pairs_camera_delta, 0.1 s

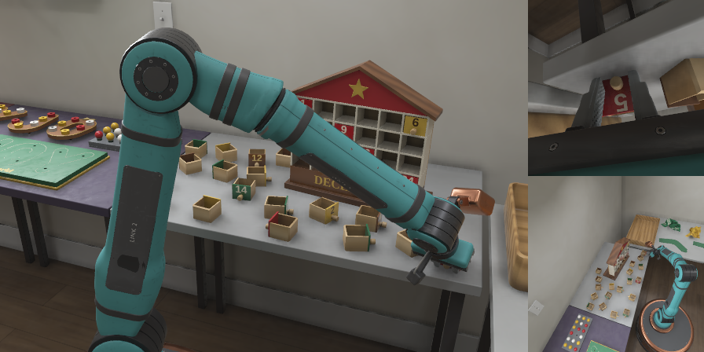R 395 190 1134, 38 46 80, -81 -26 53, 30. Base. Camera 671, 1 -90 -43

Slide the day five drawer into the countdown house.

position x=+0 y=+1 z=+0 rotation rx=+0.1 ry=+0.2 rz=-0.4 grip=-20 | base forward=+0 left=+0 turn_left=+0.0
